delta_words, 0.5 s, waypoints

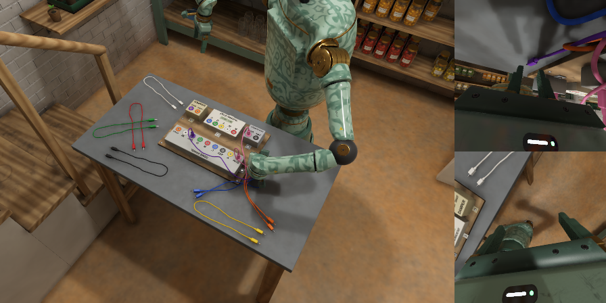R -130 997 1348, -20 98 -6, -32 -1 95, 110. L 164 1158 799, 22 70 68, -95 1 30, 29. Base. Camera 1195, 0 81 58, 100 0 0

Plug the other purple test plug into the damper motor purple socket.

R right 0 L right 2 down 26 away 5 tipaway 1 cw 1 close 29 B500500500
